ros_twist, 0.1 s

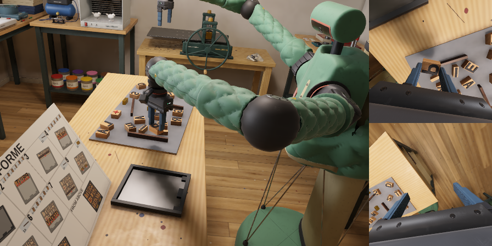R 857 -500 300, 0 0 -100, -22 -98 0, 110. L 685 309 98, 0 -1 -100, 85 -53 0, 44. Base. Camera 456 1272 652, 11 -87 -48, -98 -17 8

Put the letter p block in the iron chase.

right_twist: {linear: {x: -0.001, y: 0.005, z: 0.003}, angular: {x: 0.00, y: 0.00, z: 0.00}}
right_gripper: {position: 0.110}
left_twist: {linear: {x: 0.015, y: 0.271, z: -0.012}, angular: {x: -0.05, y: 0.02, z: 0.87}}
left_gripper: {position: 0.038}
cmd_vel: {linear: {x: 0.000, y: 0.000}, angular: {z: 0.00}}
